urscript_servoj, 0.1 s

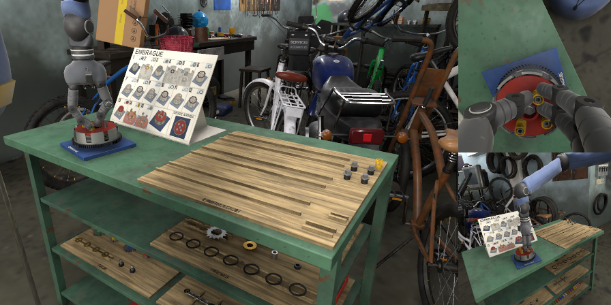R joints 90 5 -110 90 -70 -1 47, 717 141 96, 0 1 -100, -61 79 0, 4, tips 0 -13 177, 15 12 178, -15 14 178. Torso joints 793. Base. Camera -171 -511 403, 90 24 -37, 25 -97 0
servoj([1.5694, 0.0957, -1.9222, 1.5667, -1.2137, -0.0093, 0.8138])
rq_move(249)
set_thumb([0.000, -0.013, 0.177])
set_index([0.015, 0.012, 0.178])
set_middle([-0.015, 0.014, 0.178])
set_torso([0.793])
set_base([0.000, 0.000, 0.0000])

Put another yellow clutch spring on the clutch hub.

servoj([1.5684, 0.0961, -1.9230, 1.5668, -1.2128, -0.0111, 0.8139])
rq_move(255)
set_thumb([0.000, -0.006, 0.174])
set_index([0.015, 0.006, 0.176])
set_middle([-0.015, 0.008, 0.176])
set_base([0.000, 0.000, 0.0001])
